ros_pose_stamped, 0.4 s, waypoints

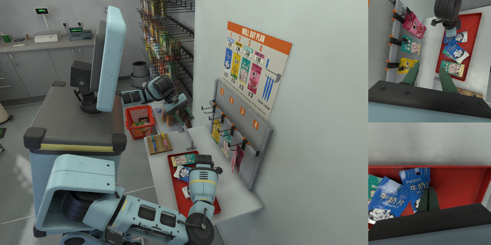R 456 -88 819, 0 1 -100, 15 -99 -1, 2. L 450 123 1110, 46 -36 -81, -85 7 -51, 50. Base. Camera 207 -622 1674, 24 77 -59, 96 -29 0
right_pose: {position: {x: 0.4561, y: -0.0883, z: 0.8187}, orientation: {x: -0.997, y: -0.075, z: -0.001, w: 0.003}}
right_gripper: {position: 0.0018}
left_pose: {position: {x: 0.4503, y: 0.1226, z: 1.1103}, orientation: {x: -0.611, y: 0.729, z: -0.301, w: 0.061}}
left_gripper: {position: 0.0497}
base: {forward: 0.0000, left: 0.0000, turn_left: 0.000}

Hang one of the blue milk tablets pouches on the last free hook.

right_pose: {position: {x: 0.4606, y: -0.0763, z: 0.9043}, orientation: {x: -0.972, y: -0.129, z: -0.160, w: 0.118}}
right_gripper: {position: 0.0005}
left_pose: {position: {x: 0.4504, y: 0.1224, z: 1.1106}, orientation: {x: -0.611, y: 0.729, z: -0.301, w: 0.061}}
base: {forward: 0.0001, left: 0.0000, turn_left: 0.000}
